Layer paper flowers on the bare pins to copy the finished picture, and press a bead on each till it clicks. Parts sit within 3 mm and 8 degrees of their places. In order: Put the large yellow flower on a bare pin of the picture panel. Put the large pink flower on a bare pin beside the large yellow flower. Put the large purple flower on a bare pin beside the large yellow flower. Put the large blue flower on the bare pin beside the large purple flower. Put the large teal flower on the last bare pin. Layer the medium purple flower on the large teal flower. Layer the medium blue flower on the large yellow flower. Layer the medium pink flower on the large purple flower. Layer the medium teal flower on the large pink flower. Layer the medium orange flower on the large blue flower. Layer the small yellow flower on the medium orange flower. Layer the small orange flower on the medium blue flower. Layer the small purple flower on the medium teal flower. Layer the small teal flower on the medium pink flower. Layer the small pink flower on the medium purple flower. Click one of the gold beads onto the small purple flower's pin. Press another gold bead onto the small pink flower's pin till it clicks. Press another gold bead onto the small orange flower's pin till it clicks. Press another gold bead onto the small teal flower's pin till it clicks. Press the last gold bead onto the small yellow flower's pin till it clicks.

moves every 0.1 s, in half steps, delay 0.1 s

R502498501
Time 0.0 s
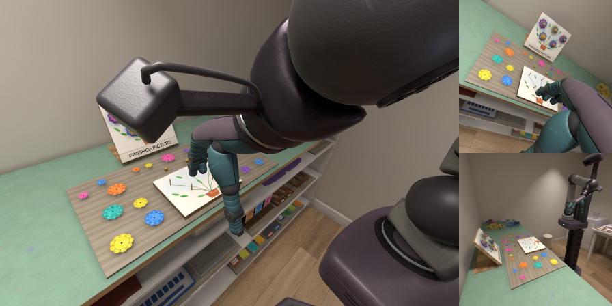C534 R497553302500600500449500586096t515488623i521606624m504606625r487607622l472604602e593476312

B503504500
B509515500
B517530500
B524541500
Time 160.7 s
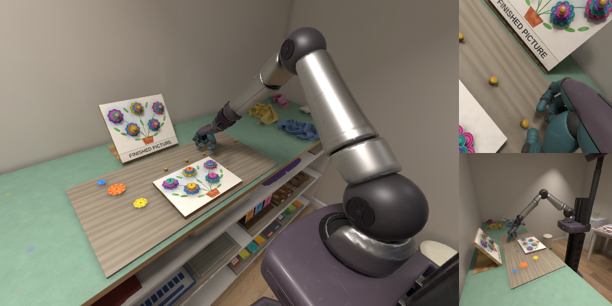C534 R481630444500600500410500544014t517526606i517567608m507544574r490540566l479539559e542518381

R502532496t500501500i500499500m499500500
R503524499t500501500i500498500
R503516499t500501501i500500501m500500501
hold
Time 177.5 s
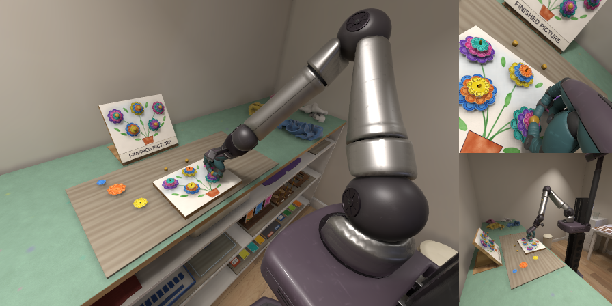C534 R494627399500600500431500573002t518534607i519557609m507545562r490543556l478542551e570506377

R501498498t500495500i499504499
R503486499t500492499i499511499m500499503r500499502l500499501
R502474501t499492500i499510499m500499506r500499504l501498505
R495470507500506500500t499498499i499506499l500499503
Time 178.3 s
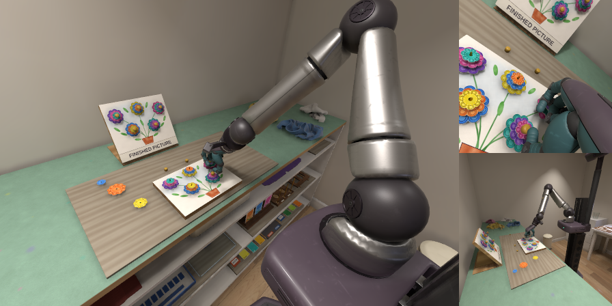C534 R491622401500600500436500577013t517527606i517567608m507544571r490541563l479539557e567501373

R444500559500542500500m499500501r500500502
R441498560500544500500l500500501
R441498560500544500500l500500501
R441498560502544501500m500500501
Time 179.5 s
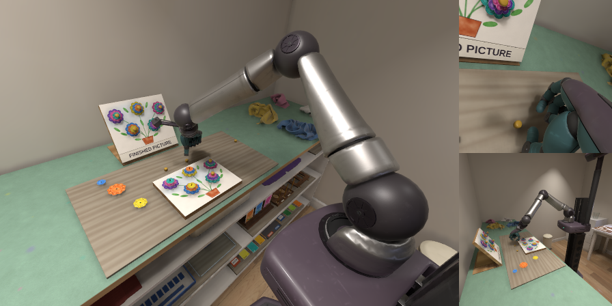C534 R465623428500600500496501600013t517527606i517567608m506544574r490540566l479539559e538519380

R503514499
hold
hold
hold
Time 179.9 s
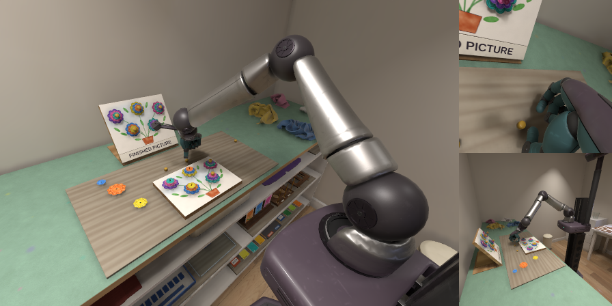C534 R465626428500600500497500600013t517527606i517567608m506544574r490540566l479539559e536521381

R501510498
R501522498
R501532498
R503534499
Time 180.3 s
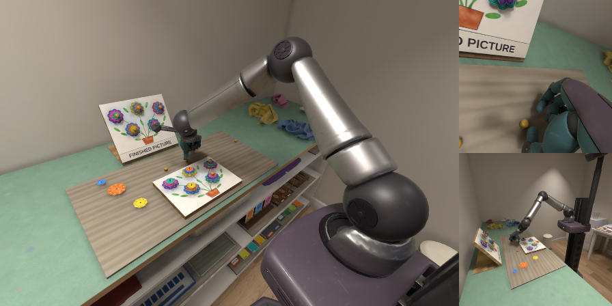C534 R465630428500600500497500600013t517527606i517567608m506544574r490540566l479539559e535522381

R504534500
R504534500e495526511
R502524501
R500516500
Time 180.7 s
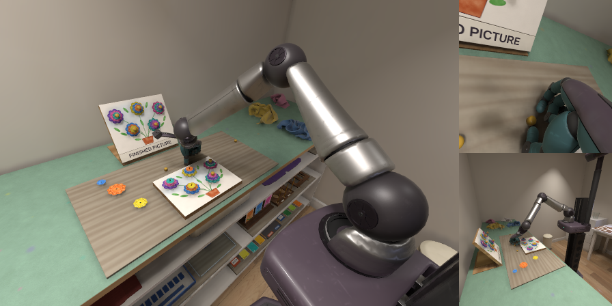C534 R465636428500600500497500600013t517527606i517567608m506544574r490540566l479539559e534526383

R502506501
hold
hold
hold
Rt500505500i500495500
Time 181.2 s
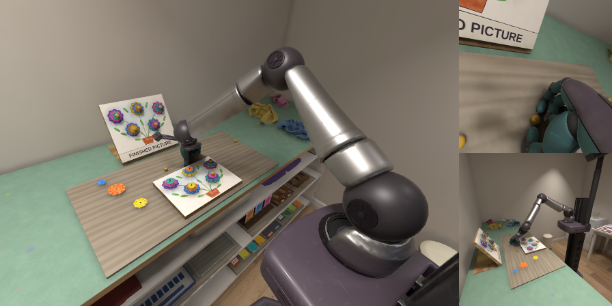C534 R465637428500600500497500600013t517527606i517567608m506544574r490540566l479539559e534527383

hold
Ri500495500
Ri500495500
Rt500501500i500495500
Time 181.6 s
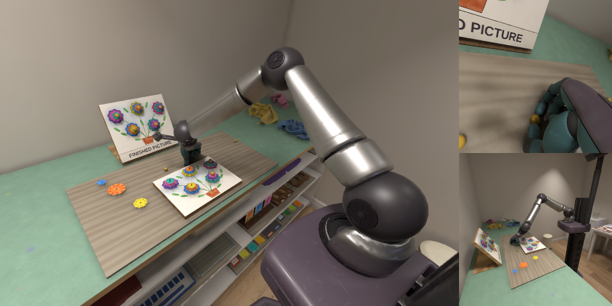C534 R465637428500600500497500600005t517532606i518561608m506544574r490540566l479539559e534527383

Rt500498500i501495500
Rt500496500
Rt501502498i501497498m500500499r500500499
Rt501507497i501495496m500500497r500500497l501501498
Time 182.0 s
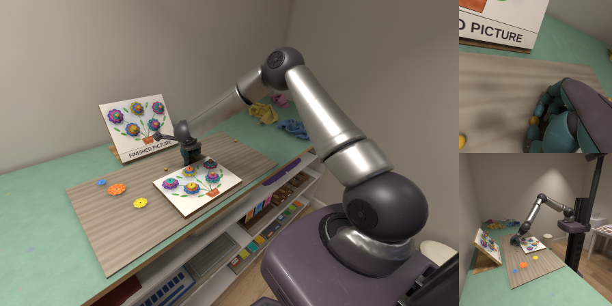C534 R465637428500600500497500600006t517530606i519557608m506544574r490540566l479539559e534527383

Rt501511496i501493495
Rt500508497m500500497r500500497l501501497
Rt500508497i501491496m500500497r500500497
Rm500500497l500500498
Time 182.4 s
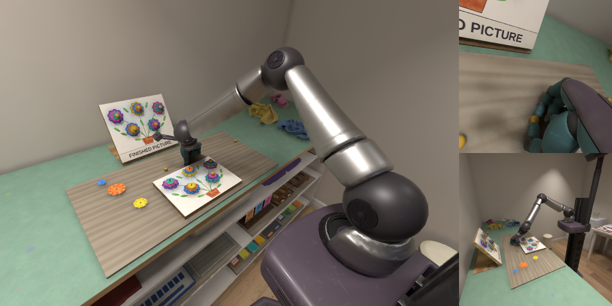C534 R465637428500600500497500600002t518534606i518557608m506544570r490540562l479540556e534527383

Rm500500497r500500497l500500498
Rt500508496i502490494m500500497l500500498
hold
R503496499m500500497r500501497l500501498
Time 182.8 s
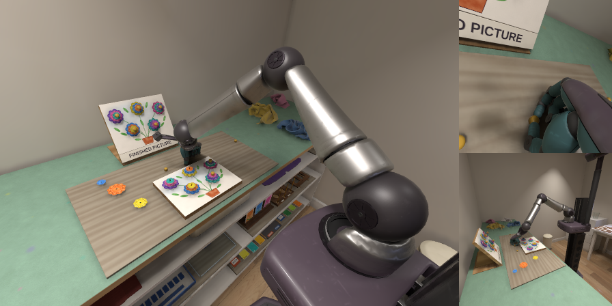C534 R465637428500600500497500600002t518534606i518557608m506544567r490540560l479540554e534527383

R503492499
R503482499m500500497l500501498
R503468499
R504450491500496500500m500501498r499501499l500501499
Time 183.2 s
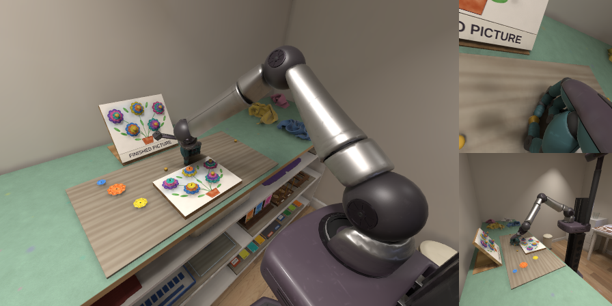C534 R465634428500600500497500600002t518534606i518557608m506544563r490541557l478541552e534525382

R510430478500490500500
R517422457500478500500
R522422433499468502500e556424472
R527440418500460500500e558430471
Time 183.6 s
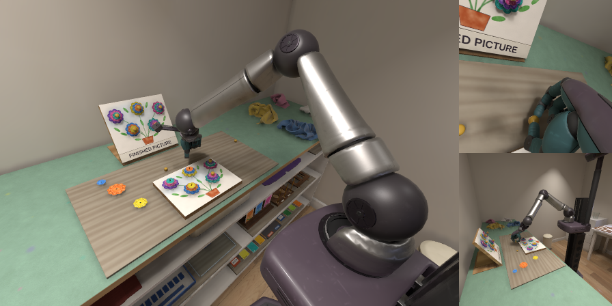C534 R467622422500600500486500599002t518534606i518557608m506545562r490542556l478542551e541514378

R529464412498456499500
R526486420498460499500
R522498435498468499500
R515506456500478500500
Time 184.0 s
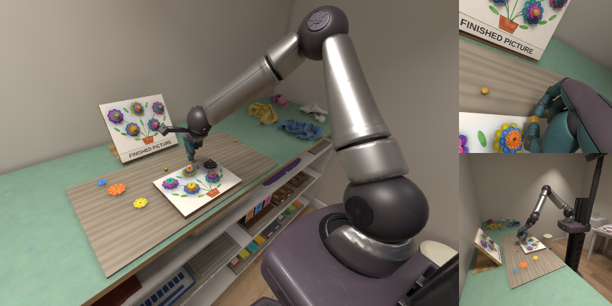C534 R471618410500600500465500594002t518534606i518557608m506545562r490542556l478542551e547507374

R510510478
R506512492
R503510497
hold
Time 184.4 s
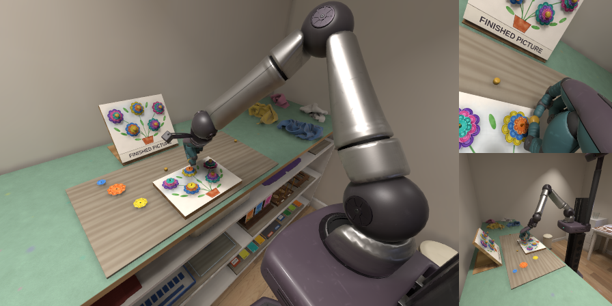C534 R472620406500600500459500591002t518534606i518557608m506545562r490542556l478542551e548505374

hold
hold
R502514501t500510495i503488493m500500501r500501500
R500526500t501517490i504482487
R500530500t501521487i504479484
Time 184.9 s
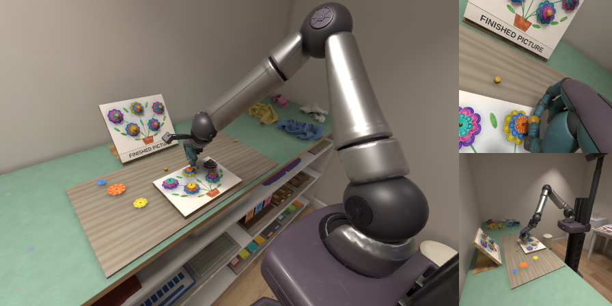C534 R472621406500600500458500591002t518534606i520557608m506545563r490542556l478542551e547507375

R501520498t502522486i504478483
R503512499
R503508499
R503508499m500500499
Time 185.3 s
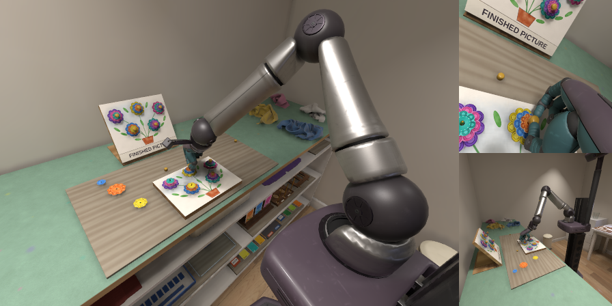C534 R472625406500600500459500591002t518534606i518557609m506545563r490543556l478542551e546509376

R503506499
R503504499
hold
hold
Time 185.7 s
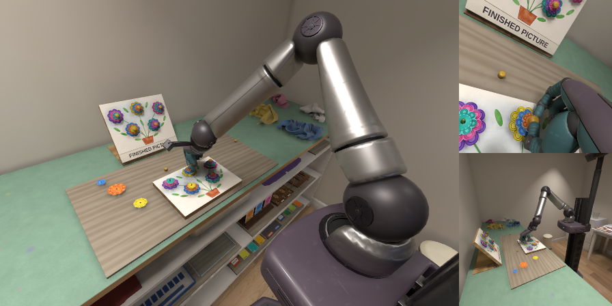C534 R472626405500600500459500591001t518534606i518557609m506545562r490543556l478542551e546509376

hold
R502506501
R502512501
R503520499
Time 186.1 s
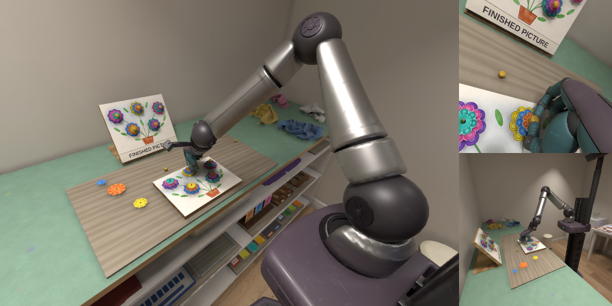C534 R472626406500600500459500591001t518534606i518557608m506545562r490543556l478542551e546510376

R503528499
Rt502522486i505478484r500501499
R502524501498500499500
R502516501
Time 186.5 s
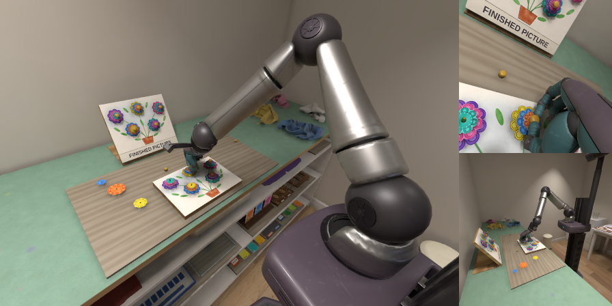C534 R472627405499600501458499591002t519534605i518558608m506545562r490543556l478542551e545510377

R502506501
R500498500
R500494500
R501494498
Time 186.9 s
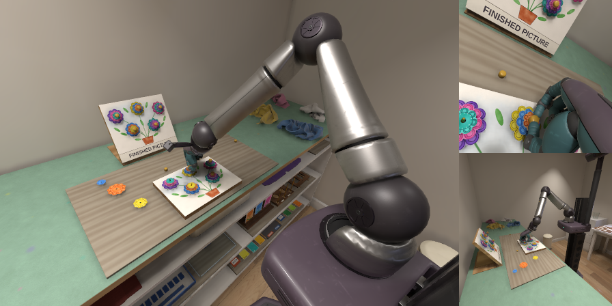C534 R472627406500600500458500591001t519534606i518557608m506545562r490543556l478542551e546510376

R503494499
hold
hold
R503498499t501512493i503488493
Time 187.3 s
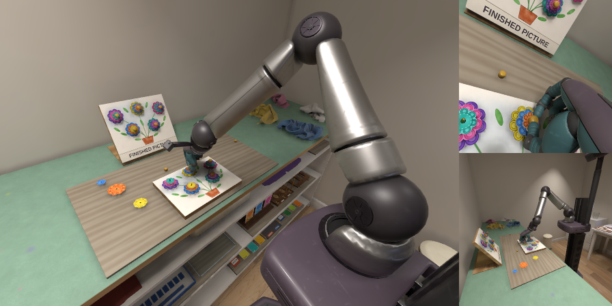C534 R472627406500600500458500591001t519534607i518557609m506545562r490543556l478542551e546509376

R503500499t500500499i500499500
Rt500498500i500502500
R502496501t500495501i500504500
R502486501t499491501i499511499m500499503r500499502l500499501
